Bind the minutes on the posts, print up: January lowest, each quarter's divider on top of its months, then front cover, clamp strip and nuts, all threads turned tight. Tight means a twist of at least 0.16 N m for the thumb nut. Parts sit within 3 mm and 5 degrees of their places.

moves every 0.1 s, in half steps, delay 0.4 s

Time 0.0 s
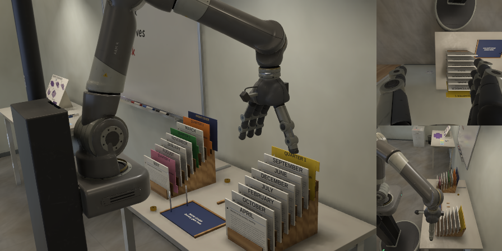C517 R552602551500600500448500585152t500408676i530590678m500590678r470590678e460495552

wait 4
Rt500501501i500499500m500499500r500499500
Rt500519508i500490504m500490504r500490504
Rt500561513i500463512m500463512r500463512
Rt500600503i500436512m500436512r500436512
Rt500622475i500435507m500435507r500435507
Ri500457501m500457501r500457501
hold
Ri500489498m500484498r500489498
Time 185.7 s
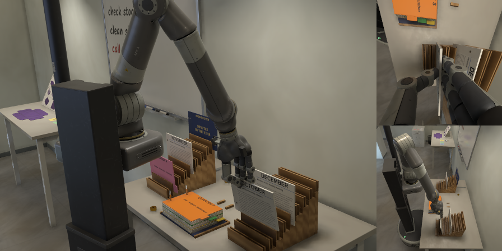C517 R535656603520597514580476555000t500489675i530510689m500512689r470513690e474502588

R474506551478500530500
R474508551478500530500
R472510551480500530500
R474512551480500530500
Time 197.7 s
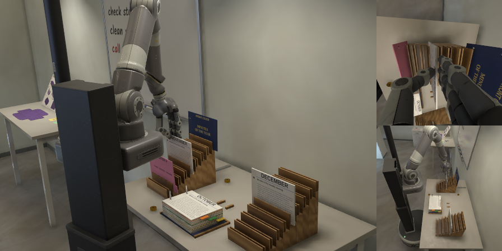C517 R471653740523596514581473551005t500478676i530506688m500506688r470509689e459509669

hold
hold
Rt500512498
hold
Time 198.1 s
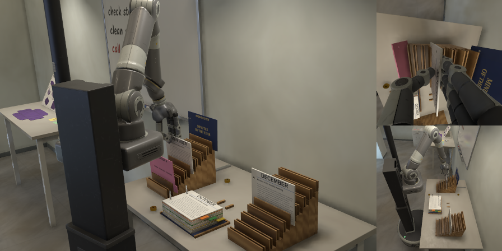C517 R471657739523596516579472555007t500478676i530507689m500508689r470509689e458510671

Rt500512497
Rt500512496
Rt500513496
Ri500496499
hold
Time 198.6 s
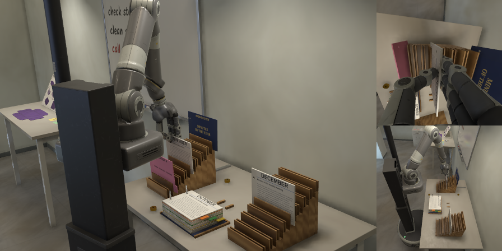C517 R470657739523596516579472555000t500485675i530508689m500508689r470509689e458510671

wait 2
R502478500
R504454502
R502428502
R504414497498500502500
R515424474491500509500
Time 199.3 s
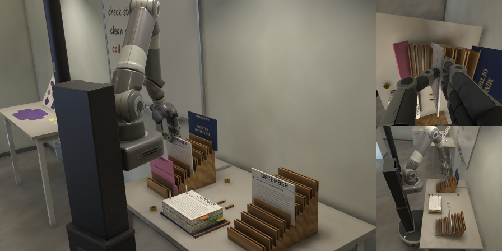C517 R470657739522596516579472555000t500488675i530510689m500510689r470510689e458510671

R526446449486500518500r500497499
R534462436483500526500r500496499
R535472432480500528500
R534478434478500528500
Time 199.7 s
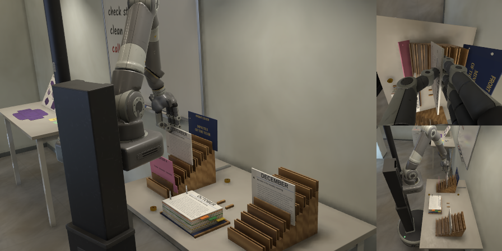C517 R471646739522596516579473555000t500488675i530510689m500510689r470510689e458504661

R532480433478500528500r500495499e544504473
R534482434480500530500e545508477
R535486432480500530500
R532492433478500530500
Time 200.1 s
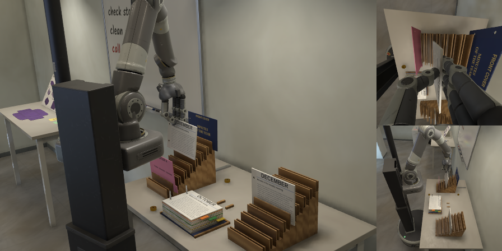C517 R476634728508599506582490557000t500489675i530509689m500511689r470512689e465500649

R530498437478500530500
R530506439478500530500
R530514439478500528500
R527522443478500528500
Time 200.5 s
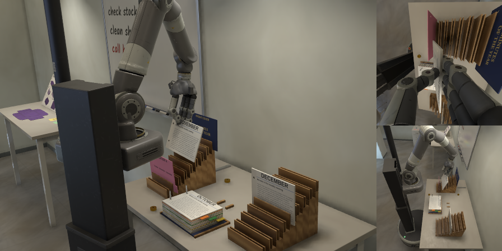C517 R484630711484598490581519556000t500489675i530509689m500511689r470512689e473501643

R522528448478500530500
R520538452478500530500
R518544454478500528500
R513552457478500528500
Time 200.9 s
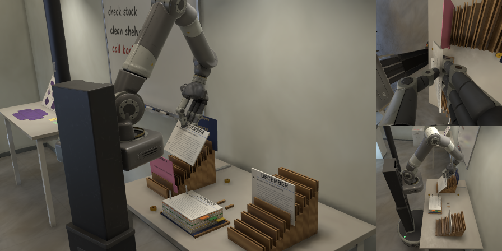C517 R490631697464590476574544552000t500489675i530509689m500511689r470513689e484506643

R511558459478500528500e572584523
R511564463478498528500e568592524
R510570465481500526500e561600528
R508572467481500526500
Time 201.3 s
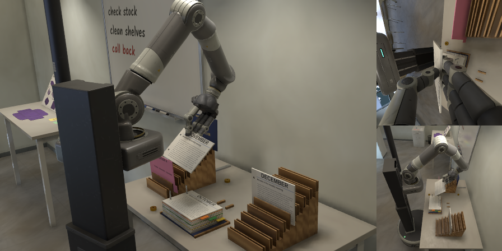C517 R494638685445575463561566543000t500489675i530509689m500511689r470513690e499519647

R506574466481500526500
R506578468483500526500
R506580468483498524500
R505578472485498520500
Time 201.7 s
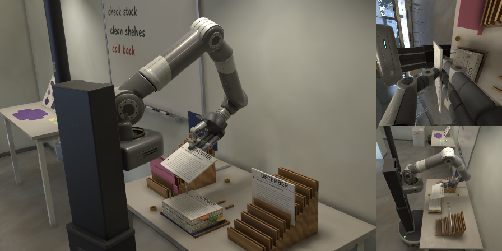C517 R496650678432557453547582533000t500489675i530509689m500511689r470513690e514539653

R503572478488500515500
R502554486493500509500
R501534494
R500516498
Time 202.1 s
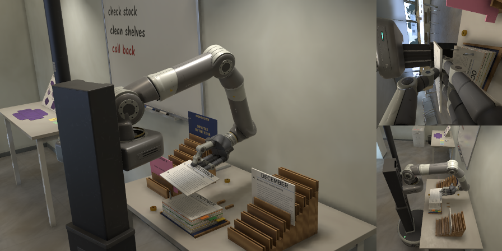C517 R498669669422533446527595519000t500489675i530509689m500511689r470513690e523565659

hold
R500500500498500500500
hold
hold
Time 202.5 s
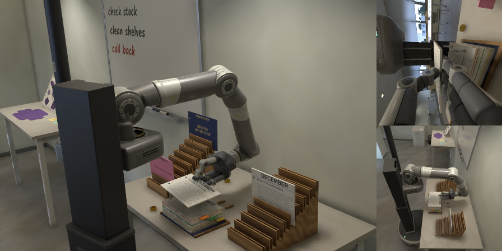C517 R498681666420523445518597513000t500489675i530509689m500511689r470513690e525581661

hold
R498506502496496500500
R498512504490494499500
R497516506490494499500
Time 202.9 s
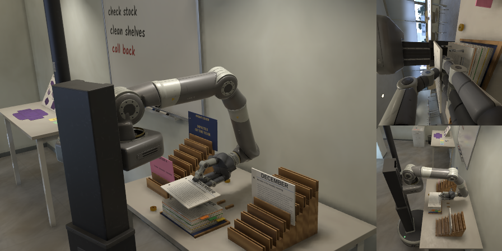C517 R498682666420522445519597513000t500489675i530509689m500511689r470513690e525582662

R498518504492494499500e494530513
R498518500494496499500
R500516500
R504512502
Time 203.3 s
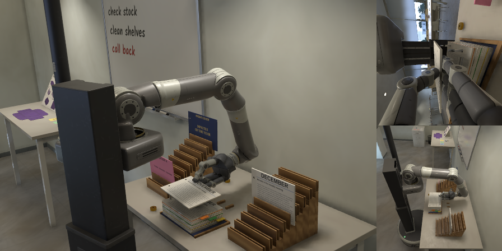C517 R498683666421521442519598510000t500489675i530509689m500511689r470513690e523584664

R503508504
R502508502
R500506498
R498504498
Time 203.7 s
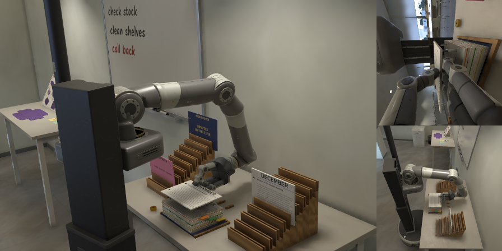C517 R498687667423519439519598506000t500489675i530509689m500511689r470513690e522590666

hold
hold
hold
R498502498502500496500
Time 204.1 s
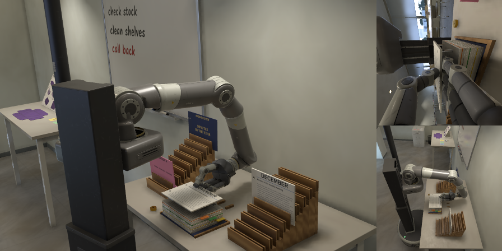C517 R498689667423519439519598506000t500489675i530509689m500511689r470513690e522592666

R498506498505500491500
R498506500507500489500
R498506500507500491500
R500504500
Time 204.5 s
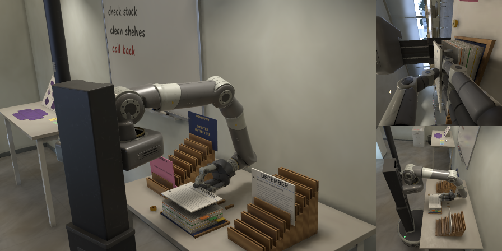C517 R498689667423520439520598507000t500489675i530509689m500511689r470513690e522592666

hold
R500500500
hold
Rt500491501i500499500m500499500r500499500
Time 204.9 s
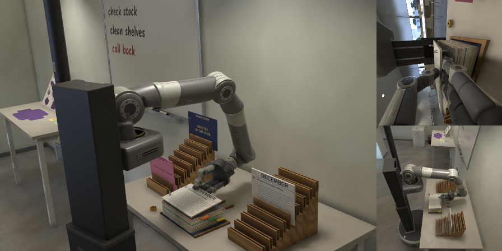C517 R498691667425528440526596512000t500489675i530509689m500511689r470513690e523587665

Rt500492500i500499500m500499500r500499500
Rt500493499i500501500m500499500r500499500
Rt500493500i500499500r500499500
Rt500497501
Rt500499501i500501500
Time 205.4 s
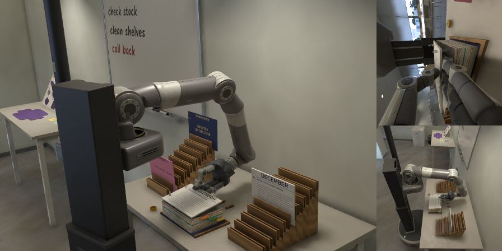C517 R498691667425528440527596512000t500488675i530509689m500511689r470514690e523587665

Rt500501501
hold
Rt500501500
Rt500502499
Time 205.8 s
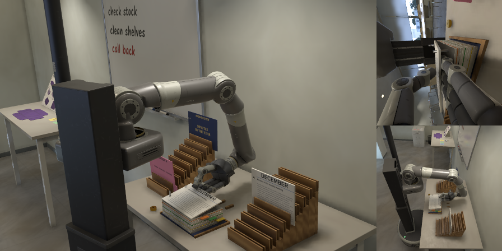C517 R498691667425528440527596512008t500480675i530509689m500511689r470514690e523587665

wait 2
R516500498t500502499
R533500496
R543500493t500501500
R543500493t500500501
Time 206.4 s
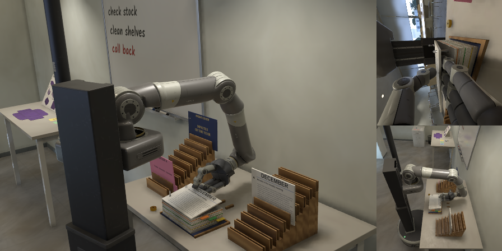C517 R498691667425528440526596512007t500481675i530510689m500511689r470514690e523587665

R541498495t500499501
R541496495500500498500t500498501
R533484494505500493500
R523468495509500489500t500499500
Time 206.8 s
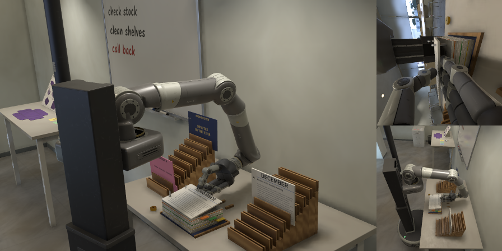C517 R504691666425528440526596512005t500483675i530510689m500511689r470514690e523589664

R517452490514498484500
R518442484517498478500e508384455
R521436476519500474500e504374438
R524434473522500472500e492372437
